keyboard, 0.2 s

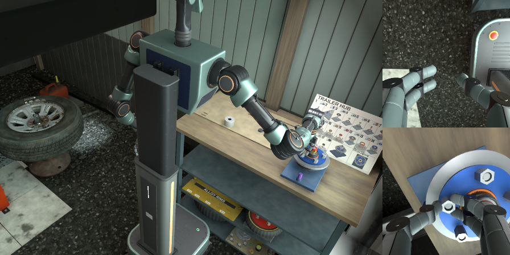R 624 1046 1164, 7 100 5, 81 -8 58, 10, tips 0 -13 145, 12 14 146, -12 14 146. L -233 1369 1434, -11 99 6, 73 12 -67, 30, tips 0 24 145, 12 -23 147, -12 -23 147. Base. Camera 2028, 4 62 79, 100 -6 0

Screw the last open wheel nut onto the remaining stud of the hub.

R> a1 w1 e24 x10 thumb 0 -2 1 index 0 1 0 middle 0 1 0
